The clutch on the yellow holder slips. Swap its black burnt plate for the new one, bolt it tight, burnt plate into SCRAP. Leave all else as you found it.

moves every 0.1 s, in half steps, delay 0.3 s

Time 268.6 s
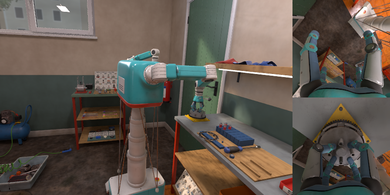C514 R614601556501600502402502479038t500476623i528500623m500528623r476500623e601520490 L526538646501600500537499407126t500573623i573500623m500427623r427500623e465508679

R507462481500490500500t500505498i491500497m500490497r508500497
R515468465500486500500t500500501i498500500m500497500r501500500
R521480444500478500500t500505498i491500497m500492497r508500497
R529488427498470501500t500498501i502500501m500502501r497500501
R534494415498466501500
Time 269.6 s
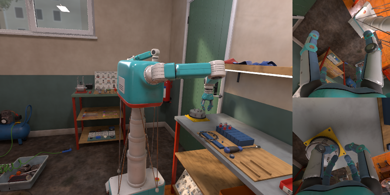C514 R625592529500600501417501444029t500479623i521500623m500521623r479500622e602513465 L526538645501600500537499407126t500573623i573500623m500427623r427500623e465508679

R537498410498466499500
R536498415498470501500
R533502420498476501500
R530506429500482500500
R523506443500490500500
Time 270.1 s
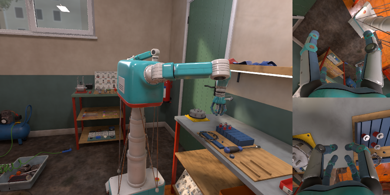C514 R635592504500600500439500421029t500479623i521500623m500522623r478500623e598512448 L526538646501600500537499407126t500573623i573500623m500427623r427500623e465508679

R517506458
R508502479
R502500493
hold
hold
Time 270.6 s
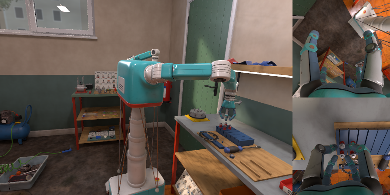C514 R641594490500600500446500416029t500479623i521500623m500522623r478500623e596513441 L526538645501600500537499407126t500573623i573500623m500427623r427500623e465508679

R498512499t500503500i497500500m500497500r503500500
R496526499t500505498i492500497m500492497r509500497
R496532499t500502500i498500500m500498500r503500500
R498532501t500507497i490500496m500490496r511500495
R498528501t500499501i502500502m500502502r498500501
R498518499t500506498i492500497m500492497r509500496
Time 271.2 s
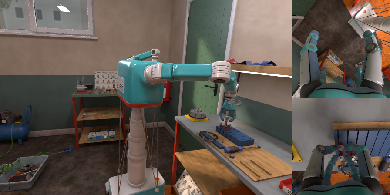C514 R641598490500600500446500416022t500482622i517500622m500517622r483500622e596516442 L526538645501600500537499407126t500573623i573500623m500427623r427500623e465508679

R498510499t500496502i505500502m500505502r495500502
Rt500497501
Rt500496502r493500503
Ri502500501m500502501r497500501
Rt500504500i497500500m500497500r503500500
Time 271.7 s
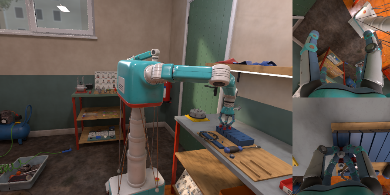C514 R641604490500600500445500416018t500484622i515500622m500515621r485500621e596519443 L526538645501600500537499407126t500573623i573500623m500427623r427500623e465508679

Rt500506500i496500500m500496500r505500500
Ri495500500m500496500
Rt500501500i499500500m500499500r501500500
Rt500504498i494500498m500494498r506500498
Rt500506497i491500496m500491496r509500496
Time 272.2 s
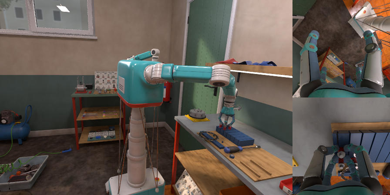C514 R641604490500600500446500416017t500485623i516500623m500516623r484500623e596519443 L526538646501600500537499407126t500573623i573500623m500427623r427500623e465508679

hold
Ri493500497r506500497
hold
hold
R500484500
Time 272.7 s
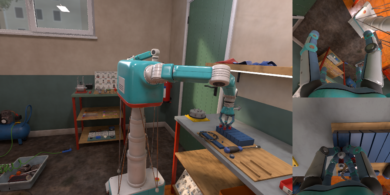C514 R641604490500600500446500416012t500488622i513500622m500513622r488500622e596519443 L526538646501600500537499407126t500573623i573500623m500427623r427500623e465508679

R498472501
R495460506
R492454515
R484454532
R476460546
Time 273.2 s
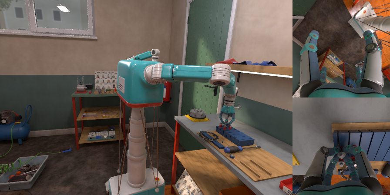C514 R641600490500600500446500416012t500488622i513500622m500513622r488500622e596516442 L526538646501600500537499407126t500573623i573500623m500427623r427500623e465508679

R470468563
R465476573e514486542
R460484578e513486546
R461490580
R461494580
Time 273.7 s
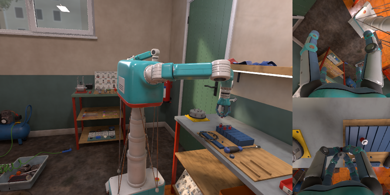C514 R634590505500600500446500416012t500488622i513500622m500513622r488500622e598511448 L526538645501600500537499407126t500573623i573500623m500427623r427500623e465507679

R459494582
R458496585
R460496584
R459496582
R459496581
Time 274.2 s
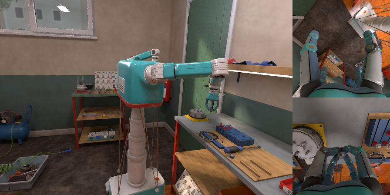C514 R624589525500600500446500416012t500488622i513500622m500513622r488500622e601511464 L526538645501600500537500407126t500573623i573500623m500427623r427500623e465508679

R460498578
R461500576
R467502566
R473506551
R483512534
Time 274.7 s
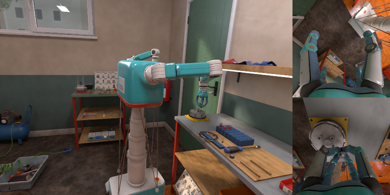C514 R614589548500600500446500416012t500488622i513500622m500513622r488500622e602513483 L526538646501600500537499407126t500573623i573500623m500427623r427500623e465508679

R489514520
R494514508
R497510503
R498504501
hold
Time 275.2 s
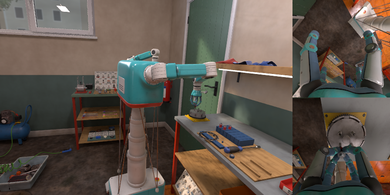C514 R609593559500600500446500416012t500488622i513500622m500513622r488500622e600517491 L526538646501600500537499407126t500573623i573500623m500427623r427500623e465508679

hold
R498500501
R498504501
R500504500
R500502500
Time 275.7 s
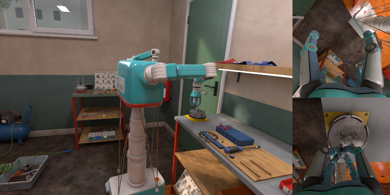C514 R609594559500600500446500416012t500488622i513500622m500513622r488500622e600517492 L526538646501600500537499407126t500573623i573500623m500427623r427500623e465508679

R498502499
R498504499
hold
hold
hold
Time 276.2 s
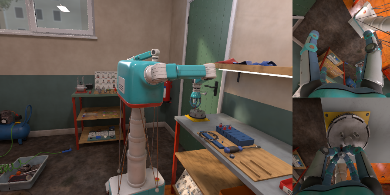C514 R609595559500600500446500416012t500488622i513500622m500513622r488500622e600518492 L526538646501600500537499407126t500573623i573500623m500427623r427500623e465508679

R499500498
R499504498
R498508501
R498506501
R498504499
R499504498
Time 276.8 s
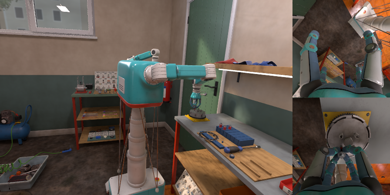C514 R609597559500600500446500416012t500488622i513500622m500513622r488500622e600519492 L526538645501600500537499407126t500573623i573500623m500427623r427500623e465508679

R499504498
R498504501
R498502501
Rm501492496
hold
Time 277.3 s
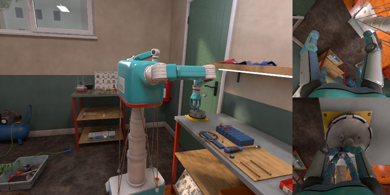C514 R609599559500600500446500416012t500488622i513500622m500513622r488500622e600520493 L526538646501600500537499407126t500573623i573500623m500427623r427500623e465508679

hold
Rt500502499i496500498m501496498r503500499
Rt500501500i499500500m500500501r501500500
Rt500498500i502500500m500502500r498500500
Rt500497500i503500500m500503500r497500500
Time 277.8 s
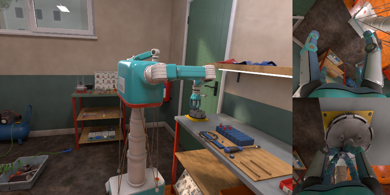C514 R609599559500600500446500416012t500488623i513500622m500514622r487500622e600521493 L526538646501600500537499407126t500573623i573500623m500427623r427500623e465508679

Rt500496499i504500499m500504499r496500499
Rt500493500i506500500m500506500r494500500
Rr494500500
Ri504500501r495500501
Ri504500501
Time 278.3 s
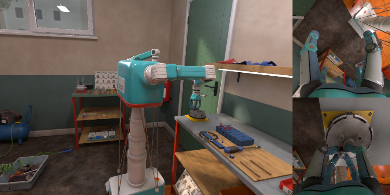C514 R609599559500600500446500416021t500483622i517500622m500518622r483500622e600521493 L526538646501600500537499407126t500573623i573500623m500427623r427500623e465508679

Rt500499500
Ri504500501
hold
Ri503500501
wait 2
R499488498i499500500m500499500r502500500
R499478498t500504499i494500498m500494498r507500498e500482500
R502470491t500505498i492500497m500492497r508500497
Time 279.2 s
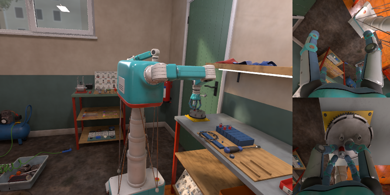C514 R609599560500600500446500416029t500479623i522500623m500521623r479500623e600520493 L526538646501600500537499407126t500573623i573500623m500427623r427500623e465508679

R505470480t500505498i493500497m500493497r507500497
R510476464t500499501i502500501m500502501r499500501
R518482447t500501500i499500500m500499500r502500500
R523488429t500497501i503500502m500504502r497500502
R526494416t500502499i497500499m500497499r503500499
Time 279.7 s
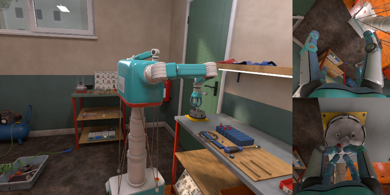C514 R610593555500600500445500416018t500483621i515500620m500515620r486500621e601515488 L526538646501600500537499407126t500573623i573500623m500427623r427500623e465507679

R528498409t500499501i502500501m500502501r498500501
R529498406t500503500i496500499m500496499r504500499
R530498408t500503499i496500498m500496498r504500498
R531498406t500499501i502500502m500503502r496500502
R531498406r494500502
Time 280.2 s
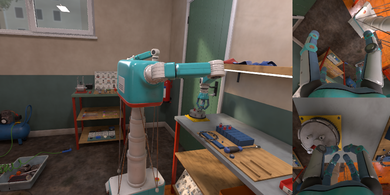C514 R618592532500600500446500416020t500482622i516500621m500516621r485500622e602512467 L526538646501600500537499407126t500573623i573500623m500427623r427500623e465507679

R529498406
R530498408e480492439
R529500413i501500500e477488442
R525502422
R521504429
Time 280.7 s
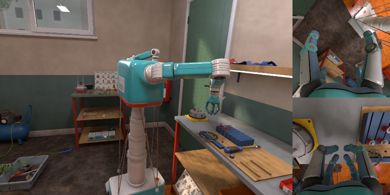C514 R626592506500600500446500416023t500482623i518500623m500518623r482500623e597511446 L526538645501600500537499407126t500573623i573500623m500427623r427500623e465507679

R517506443
R513506459
R506504477
R502500493
hold
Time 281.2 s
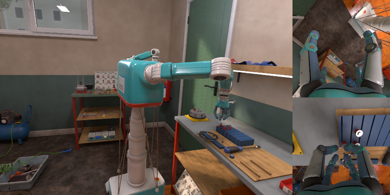C514 R632594489500600500446500416023t500482623i518500623m500518623r481500623e593511436 L526538645501600500537499407126t500573623i573500623m500427623r427500623e465507679

hold
R496510499
R496524499
R496534499
R498534501
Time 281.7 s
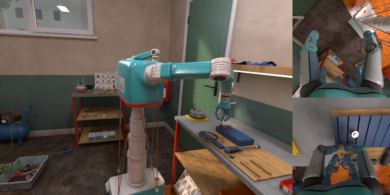C514 R632595488500600500445500416023t500482623i518500623m500518623r481500623e592511436 L526538646501600500537499407126t500573623i573500623m500427623r427500623e465507679

R498528501
R498518501
R498508501
hold
hold
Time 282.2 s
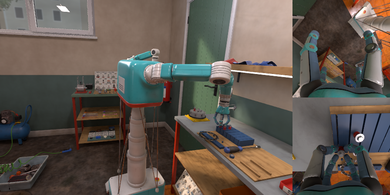C514 R632604488500600500446500416023t500482623i518500623m500518623r481500623e594516437 L526538645501600500537499407126t500573623i573500623m500427623r427500623e465507679

hold
Rt500505500i495500500m500495500r505500500
hold
Rt500505500i495500500m500495500r505500500
Rt500503499i495500498m500495498r504500498
Rt500506497i491500496m500491496r509500496
Rt500505497i493500496m500492496r507500496
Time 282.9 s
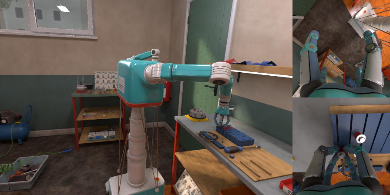C514 R631604488500600500446500416016t500486623i515500623m500515623r485500623e594516437 L526538646501600500537499407126t500573623i573500623m500427623r427500623e465507679

Rt500504498r506500498
Ri494500497
hold
Rr506500497
hold
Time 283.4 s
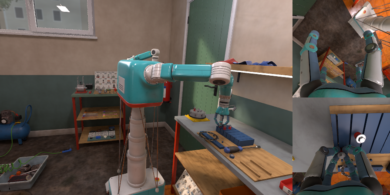C514 R631604488500600500446500416012t500487623i513500622m500513623r487500622e594516437 L526538646501600500537499407126t500573623i573500623m500427623r427500623e465507679

R499490498t500504498
R499478498
R497466503
R497458511
R495456524
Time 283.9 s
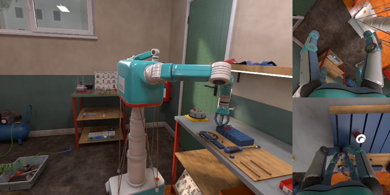C514 R632602488500600500445500416012t500487623i513500622m500513623r487500622e593515437 L526538646501600500537499407126t500573623i573500623m500427623r427500623e465507679

R493458540
R489462557
R485470571e520490546
R483480580e520490555
R483486584
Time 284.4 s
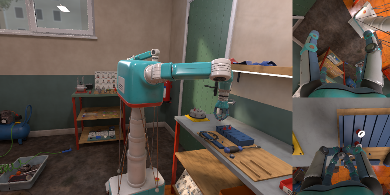C514 R631593495500600500445500416012t500487623i513500622m500513623r487500622e595511440 L526538645501600500537499407126t500573623i573500623m500427623r427500623e465507679

R481492587
R482492588
R480496589
R482496590
R482496588
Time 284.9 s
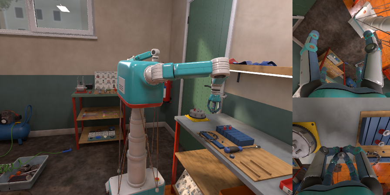C514 R626589518500600500446500416012t500487623i513500622m500513623r487500622e600510458 L526538646501600500537499407126t500573623i573500623m500427623r427500623e465508679

R482496588
R481496587
R483498584
R484502575
R487506562
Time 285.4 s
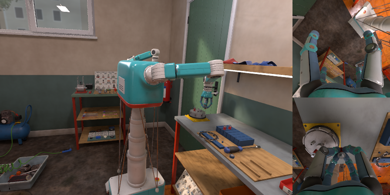C514 R622589543500600500446500416012t500487623i513500622m500513623r487500622e602513479 L526538645501600500537500407126t500573623i573500623m500427623r427500623e465508679

R490508545
R491512527
R496514514
R499512504
R498508501
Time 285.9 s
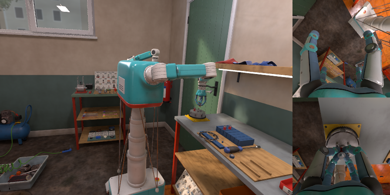C514 R618591560500600500446500416012t500487623i513500622m500513623r487500622e600517494 L526538646501600500537499407126t500573623i573500623m500427623r427500623e465508679

hold
hold
hold
R498500501
R496502501
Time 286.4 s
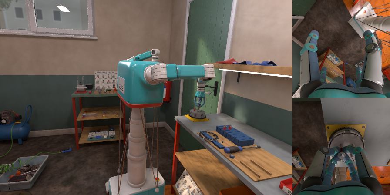C514 R618593561500600500446500416012t500487623i513500622m500513623r487500622e599519495 L526538646501600500537499407126t500573623i573500623m500427623r427500623e465508679

R496504501
R498504501
R498504501
R498502499
hold
hold
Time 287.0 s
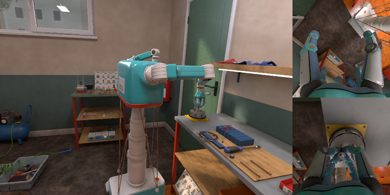C514 R618595562500600500446500416012t500487623i513500622m500513623r487500622e599520496 L526538646501600500537499407126t500573623i573500623m500427623r427500623e465508679

R500498500
hold
hold
R498500501
R498506501t500505498i494499498r507499497
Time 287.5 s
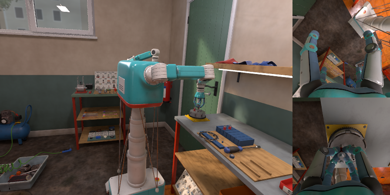C514 R618596562500600500446500416012t500487623i513500622m500513623r487500622e599520496 L526538646501600500537499407126t500573623i573500623m500427623r427500623e465508679

R498508501
R498506501
R498506501
R498506499t500503498i496499498m500495498r504499498
R498504499i496499498r504499498
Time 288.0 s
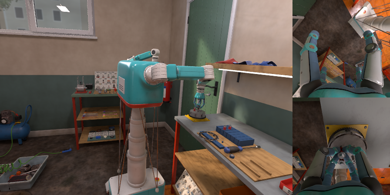C514 R618597562500600500446500416012t500488623i513500623m500513623r488500622e599521496 L526538646501600500537499407126t500573623i573500623m500427623r427500623e465508679

R498502501i496499498r504499498
R498500501i495499498r504499498
hold
R498498499
hold
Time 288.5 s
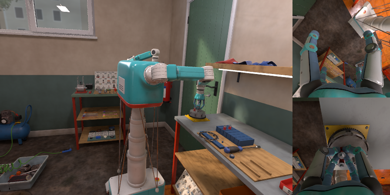C514 R618599562500600500446500416012t500487622i513500623m500513623r488500622e599522496 L526538645501600500537499407126t500573623i573500623m500427623r427500623e465508679

hold
Rt500502499i496499498m500496498r503499498
Rt500501500i499500500m500499500r501500500
Rt500499500i501500500m500501500r499500500
Rt500498500i502500500m500502500r498500500
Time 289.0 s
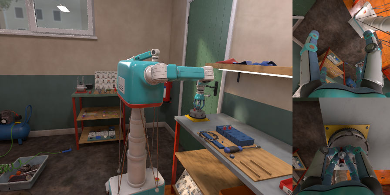C514 R618599562500600500446500416013t500487622i514500623m500513623r487500622e599522496 L526538646501600500537499407126t500573623i573500623m500427623r427500623e465508679

Rt500497500i503500500m500504500r497500500
Rt500496500i504500500m500505500r495500500
Rt500494500i506500500m500508500r493500500
Rm500509500
Rm500509501r496500501
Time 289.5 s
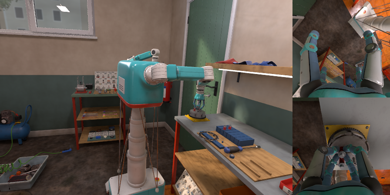C514 R618599562500600500446500416018t500484623i517500623m500515623r484500623e599522496 L526538646501600500537499407126t500573623i573500623m500427623r427500623e465508679

Rm500508501
hold
Rt500499500m500504501
Rm500503502
Rm500502502
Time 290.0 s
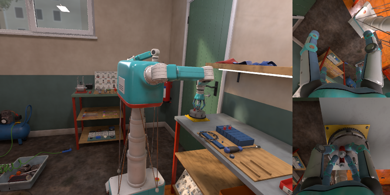C514 R618599562500600500446500416032t500479623i521500623m500524622r478500623e599522496 L526538646501600500537499407126t500573623i573500623m500427623r427500623e465508679

Rm500501502
R500498500t500503501i497500500m500499501r503500500
R500488500m500496501
R499478498t500502499i496500498m500496498r505500498
R503470489t500506497i490500496m500489496r510500496
R505468476t500501500i499500500m500497500r501500500
R514474454i502500501m500500501r498500501e510476455
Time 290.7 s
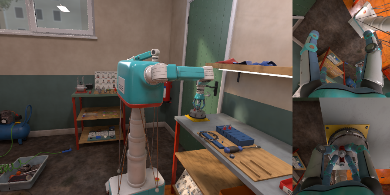C514 R618598562500600500446500416028t500481624i519500623m500522624r480500623e599521496 L526538646501600500537499407126t500573623i573500623m500427623r427500623e465508679

R520482434e512476440
R526490416
R529498406t500499500i501500501
R532498401
R531498399
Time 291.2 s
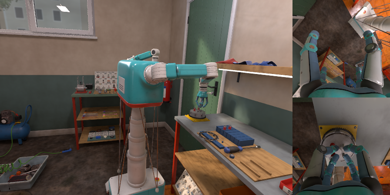C514 R622592550500600500446500416023t500482623i518500622m500518623r482500623e602515482 L526538646501600500537499407126t500573623i573500623m500427623r427500623e465507679

R531498397
R531496397
R531496399
R531498399
R531498399
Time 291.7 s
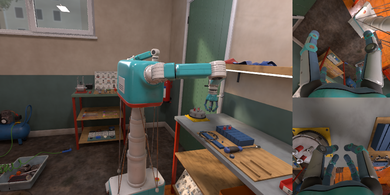C514 R630592522500600500446500416024t500481623i519500623m500519623r482500623e601513459 L526538646501600500537499407126t500573623i573500623m500427623r427500623e465507679

R532498401e480490445
R530502408
R526504418
R520508432
R515506450
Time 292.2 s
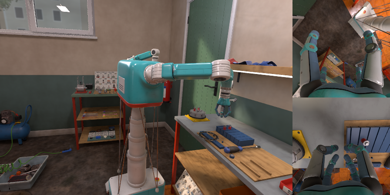C514 R640592492500600500446500416024t500481623i519500623m500519623r482500623e596512442 L526538645501600500537499407126t500573623i573500623m500427623r427500623e465507679

R507504473
hold
R499498498
hold
hold
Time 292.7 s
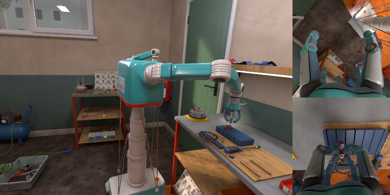C514 R643594481500600500446500416024t500481623i519500623m500519623r482500623e593513437 L526538646501600500537499407126t500573623i573500623m500427623r427500623e465507679

R498510501
R498526501
R498534499
R498534499
R498526501
R500518500
